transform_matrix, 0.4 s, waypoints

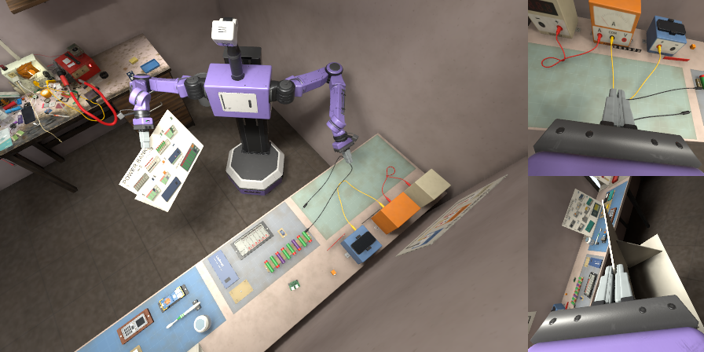R 485 -370 390, 81 9 -58, -27 -82 -50, 7. L 367 600 175, 55 45 -71, 64 -77 1, 2. Base. Camera 1049 288 1363, -42 -9 -90, -11 99 -5
right matrix: 0.519 -0.271 0.811 0.485 -0.562 -0.823 0.085 -0.370 0.644 -0.500 -0.579 0.390; gripper: 0.007
left matrix: 0.541 0.636 0.550 0.367 0.453 -0.771 0.446 0.600 0.708 0.008 -0.706 0.175; gripper: 0.002
base: 0.000 0.000 0.000

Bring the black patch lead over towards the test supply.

right matrix: 0.517 -0.269 0.812 0.484 -0.564 -0.821 0.087 -0.369 0.644 -0.503 -0.577 0.391; gripper: 0.000
left matrix: 0.558 0.662 0.501 0.289 0.491 -0.750 0.444 0.661 0.670 -0.002 -0.743 0.028; gripper: 0.000
